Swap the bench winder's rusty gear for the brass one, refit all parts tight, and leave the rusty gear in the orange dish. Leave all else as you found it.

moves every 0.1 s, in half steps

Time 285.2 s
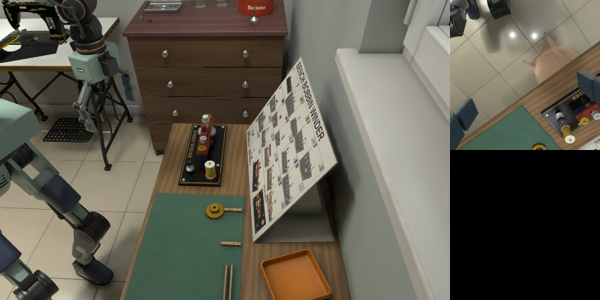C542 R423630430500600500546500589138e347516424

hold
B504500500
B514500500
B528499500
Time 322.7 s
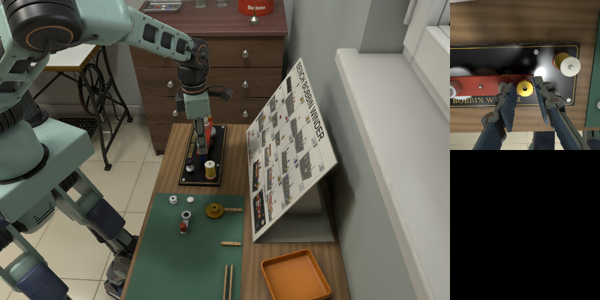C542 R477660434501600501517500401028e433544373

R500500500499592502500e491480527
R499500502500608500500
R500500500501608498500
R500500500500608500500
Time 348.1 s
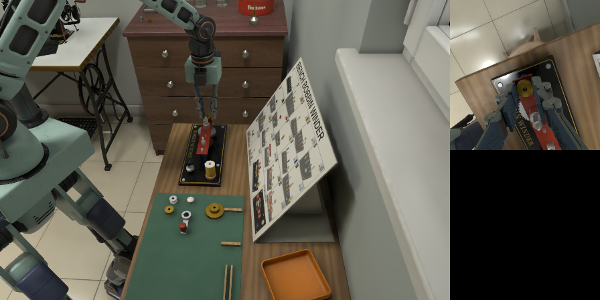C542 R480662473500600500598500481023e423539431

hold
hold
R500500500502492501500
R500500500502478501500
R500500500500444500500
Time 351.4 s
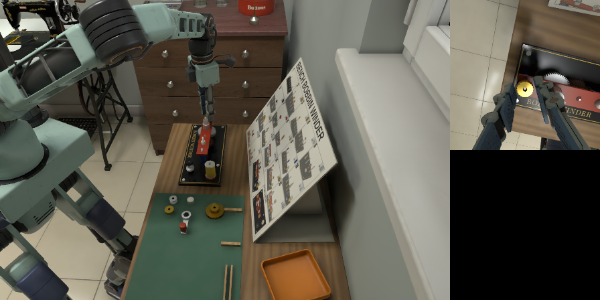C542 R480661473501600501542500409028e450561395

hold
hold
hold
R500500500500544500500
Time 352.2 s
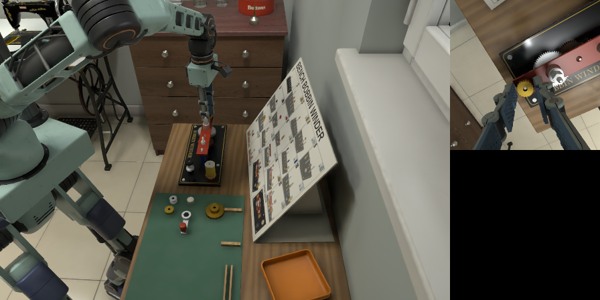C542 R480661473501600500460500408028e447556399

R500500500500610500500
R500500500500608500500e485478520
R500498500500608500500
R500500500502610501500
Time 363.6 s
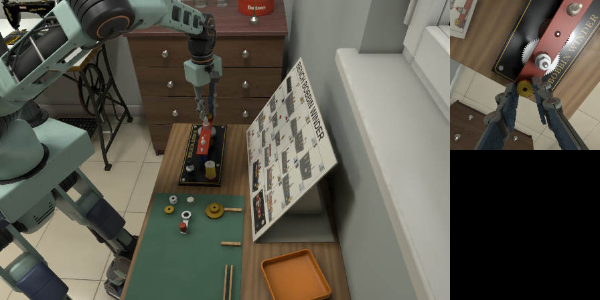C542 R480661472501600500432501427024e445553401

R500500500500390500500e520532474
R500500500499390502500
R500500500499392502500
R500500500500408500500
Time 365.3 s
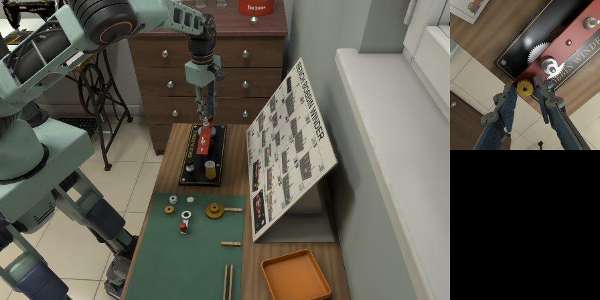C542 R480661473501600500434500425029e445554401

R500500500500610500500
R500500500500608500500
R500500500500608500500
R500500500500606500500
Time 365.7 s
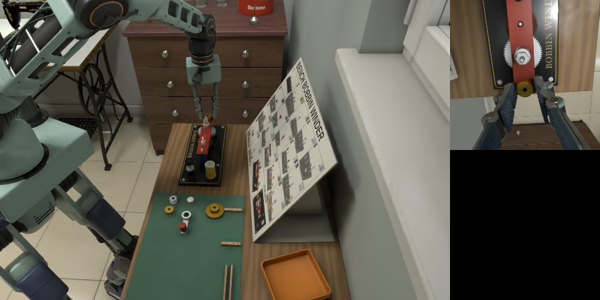C542 R480661473500600500400500498029e441548406

R500500500500608500500
R500500500500608500500e485484521
R500500500500608500500
R500500500500608500500
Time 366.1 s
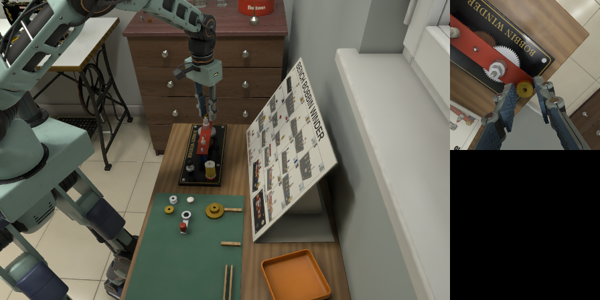C542 R480661473500600500430500571029e437544412

R500500500500608500500
R500500500500608500500
R500500500500610500500
R500500500500608500500
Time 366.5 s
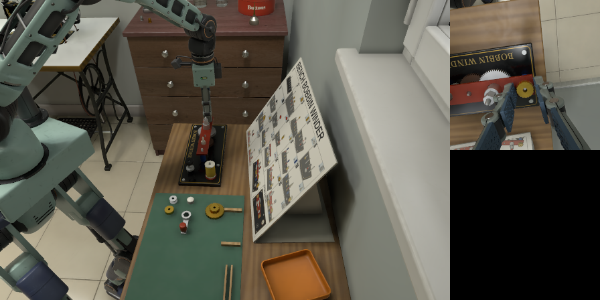C542 R480661473500600500505500600029e432541418

R498500499500608500500
R501500498500608500500e482494522
R500498500500608500500
R500500500500608500500
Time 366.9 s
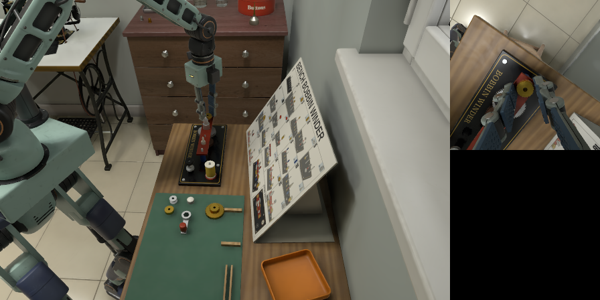C542 R480661472500600501577500564029e428540424

R500500500500606500500
R500500500498608499500
R500500500498600499500
R500500500500562500500
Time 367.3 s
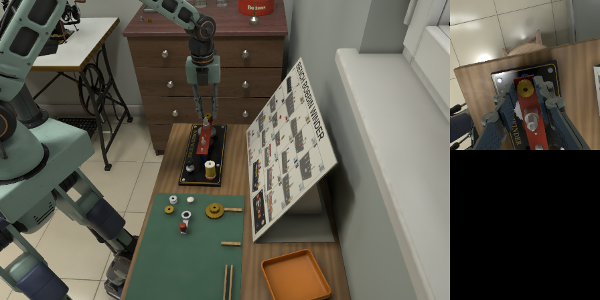C542 R480661473500600500599500490029e424539430

R501500498500522500500
hold
hold
R500500500500490500489
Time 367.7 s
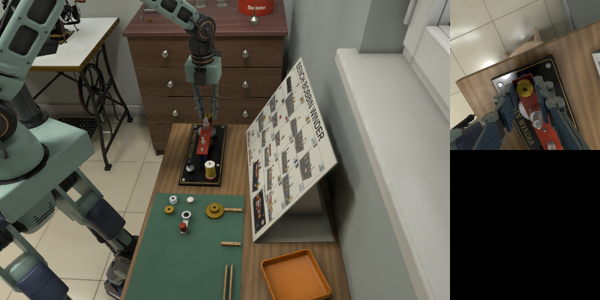C542 R480661472500600500598500480029e423539431

R500500500500478500500
R500500500500442500500
R500500500500408500500e522502471
R500500500500394500500
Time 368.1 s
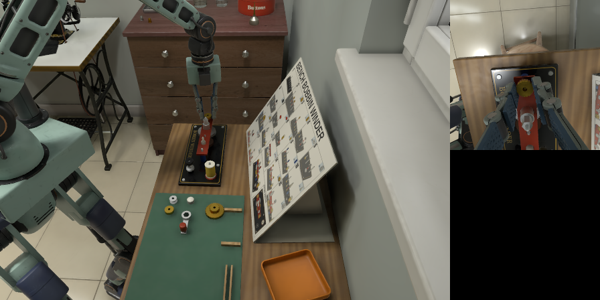C542 R480661472500600500598500522023e426539427

R500500500500392500500
R498500499499390502490
R498500499501390503500
R498500499501390503500
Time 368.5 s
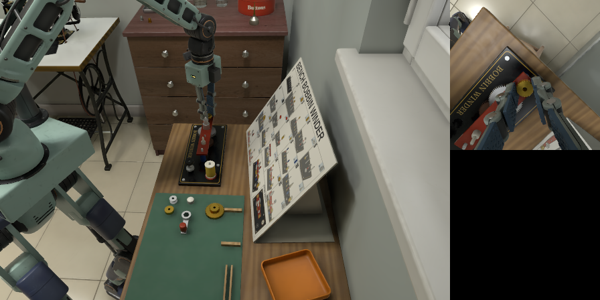C542 R480661472500600500550500587023e430540421

R497500501500390500500
R498500499500390500500
R498500499499390502500e525518468
R498500499499390502500
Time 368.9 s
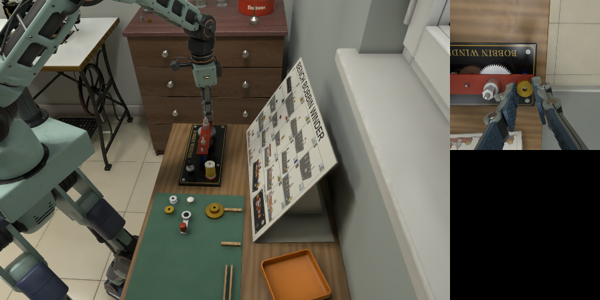C542 R480661473500600500470500595023e434542415

R498500499499390502500
R498500499499392502500
R498500499500390500500
R498500499500388500500
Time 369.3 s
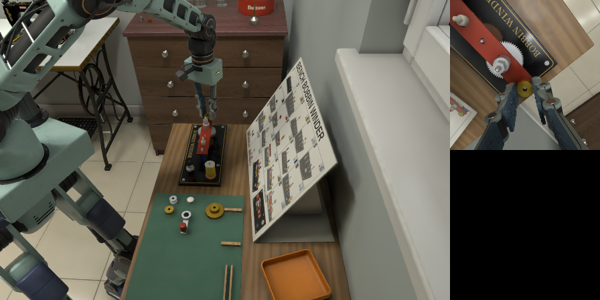C542 R480661473500600500414500551023e439546409

R498500499499390502500e523524469
R498500499499390502500
R498500499500390500500
R500500500500390500500
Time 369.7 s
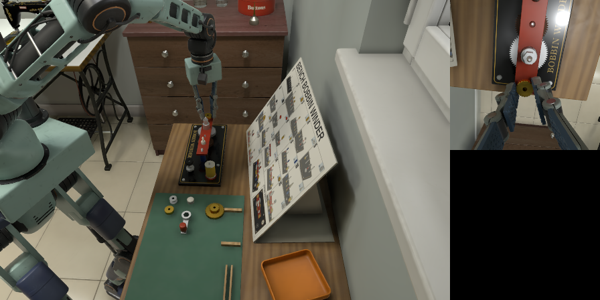C542 R480661473501600500408501460023e443551403

R500500500499392502500
R500500500500392500500e520530474
R500500500500390500500
R500500500499388502500
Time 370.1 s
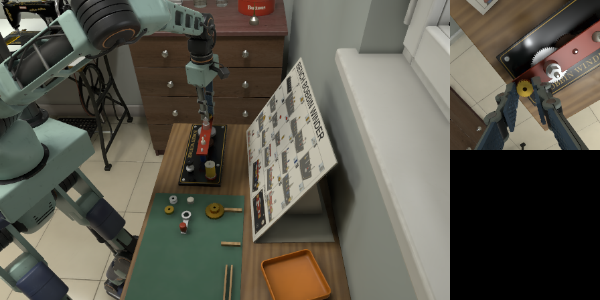C542 R480661473501600500468501405023e447557398

R500500500499394502500
R500500500500406500500
R500500500500426500510e511522483
R500500500500458500505
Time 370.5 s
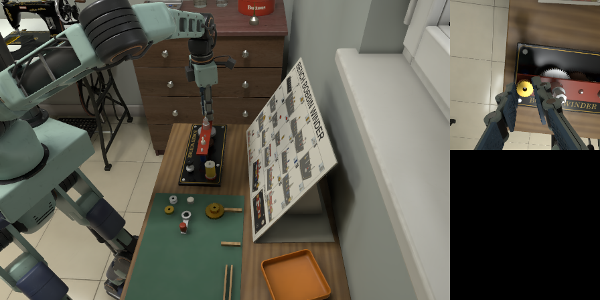C542 R480661473500600500536500407025e450562395

R500500500500486500500
R500500500
R500500500500500500500
hold
hold
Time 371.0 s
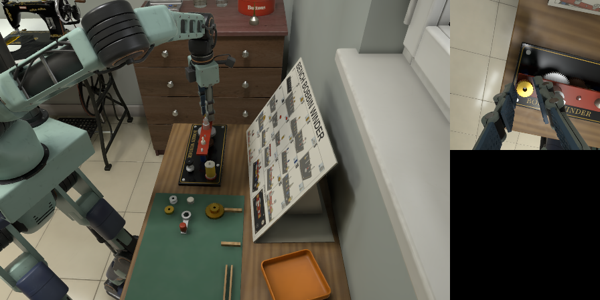C542 R480661472500600500542500409028e450563394

R500500500500546500500
R500500500500592500500
R500500500500608500500
R500500500500608500500e486476518
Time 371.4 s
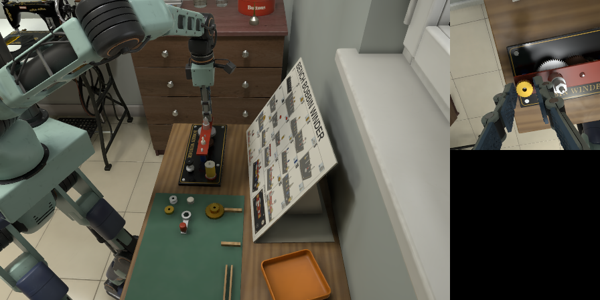C542 R480661472500600500489500401028e448558397

R500500500500608500500
R500500500500608500500
R500500500500608500500
R500500500500610500500
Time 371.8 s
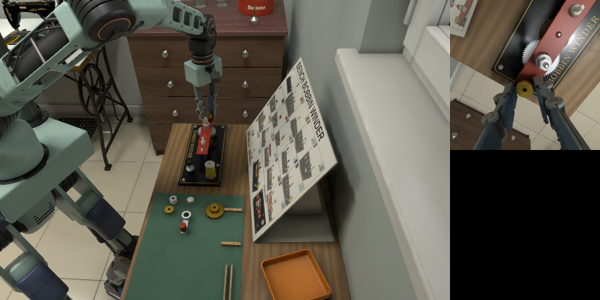C542 R480661472500600500420500440028e444552402

R500500500500608500500e485480521
R499498502500606500500
R500500500500608500500
R500500500500610500500
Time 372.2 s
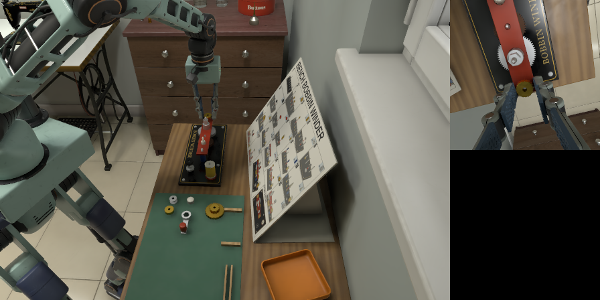C542 R480661473500600500402500518028e440548407

R500500500500610500500
R500500500500608500500
R500500500500608500500e484486523
R500500500500608500500
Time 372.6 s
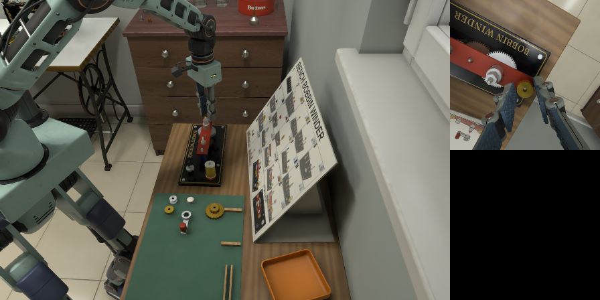C542 R480661473500600500447500585028e436544413

R500500500500608500500
R498500499500608500500
R500500500500608500500
R500500500500608500500
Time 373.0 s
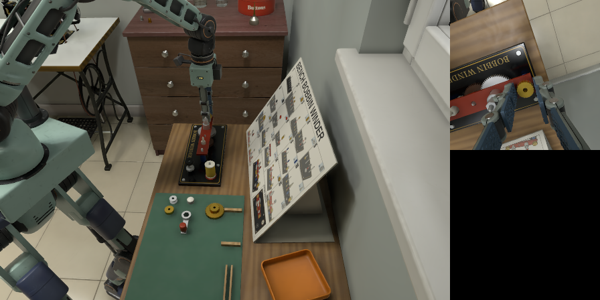C542 R480661472500600500526500597028e431541419

R500500500500608500500
R500500500500608500500
R500500500500606500500e485496524
R500500500500608500500
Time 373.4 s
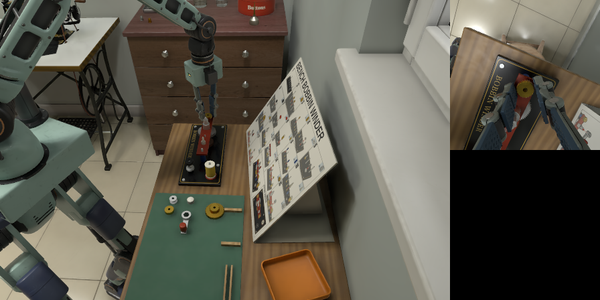C542 R480661473500600501588500547028e427539425

R500500500500608500500
R500500500500600500500
R500500500500564500500
hold
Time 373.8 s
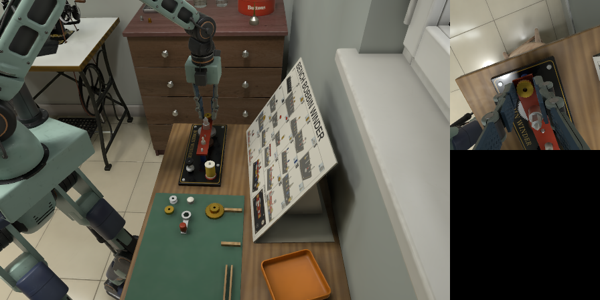C542 R480661473500600501598500481028e424538430

hold
hold
R500500500500492500485
R500500500500478500500
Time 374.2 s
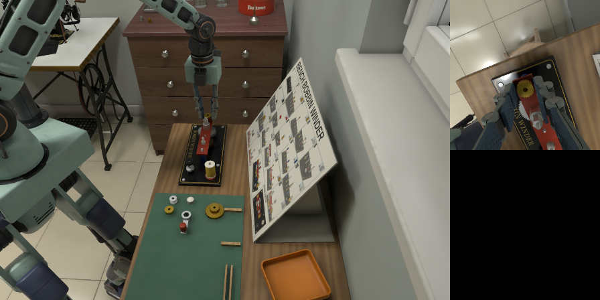C542 R480661473500600501598500482028e424538430

R500500500500444500500
R500500500500408500500
R500500500500392500500
R500500500500390500500e524508467
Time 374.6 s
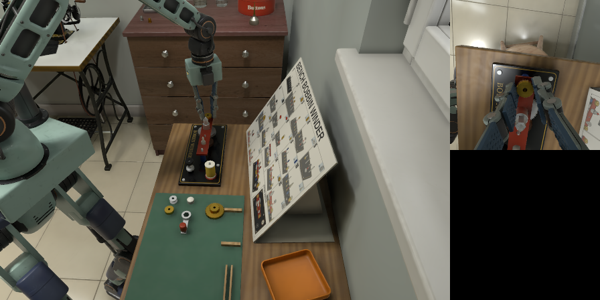C542 R480661473500600501591500541024e427539426

R500498500500390500500
R500498500499392502500
R500498500500390500500
R500498500500390500500
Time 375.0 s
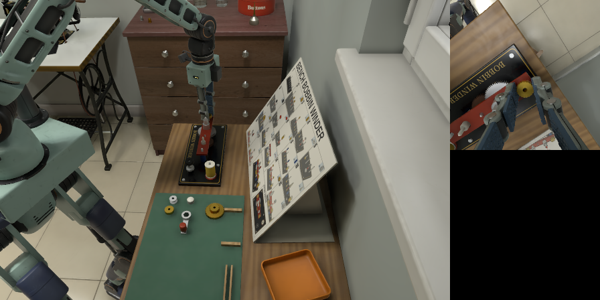C542 R480661473500600500532500595023e431541419

R500498500499390502500
R500498500500390500500
R500498500500390500500e524516467
R500498500500390500500
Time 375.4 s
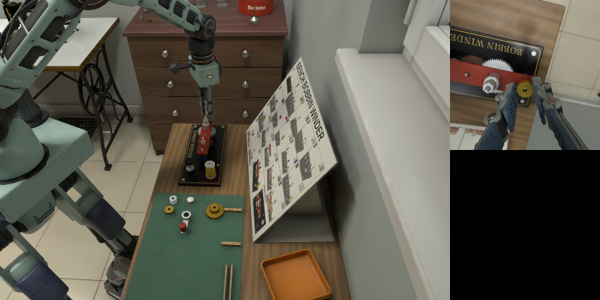C542 R480661473500600500451500587023e436543413

R500498500500390500500
R500498500500390500500
R500498500500390500500
R500498500500390500500
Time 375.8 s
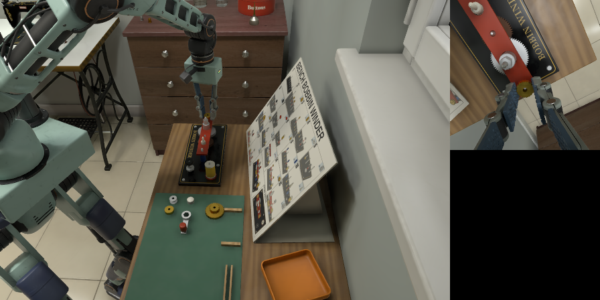C542 R480661473500600500403500522023e440547407

R500498500500390500500
R500498500500390500500e522526471
R500496500500390500500
R500496500500390500500
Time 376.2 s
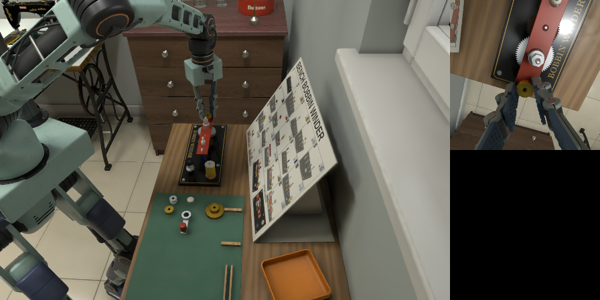C542 R480661473500600500418500442023e444553402

R500496500500392500500
R500496500500390500500
R500496500500390500500e519532476
R500496500500390500500
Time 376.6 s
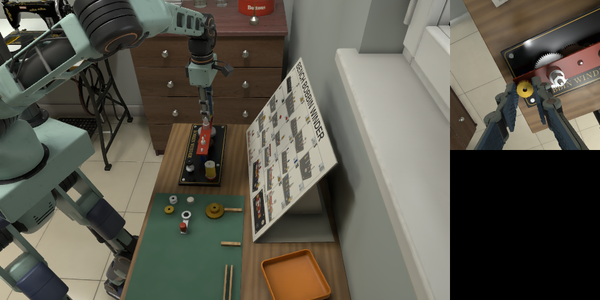C542 R480661473501600500477500403023e448558397

R500496500500392500500
R500500500500398500500
R500502500500436500500
R500500500500478500500
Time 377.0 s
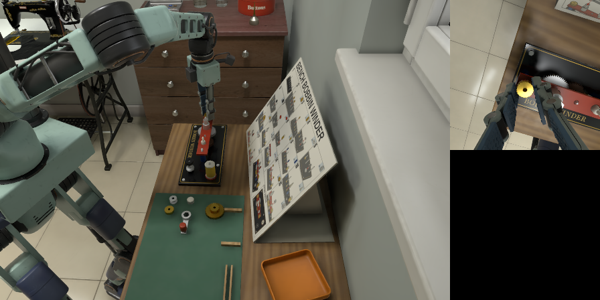C542 R480660473501600501550500414023e450563394

hold
hold
R498496499
R498488499500504500500
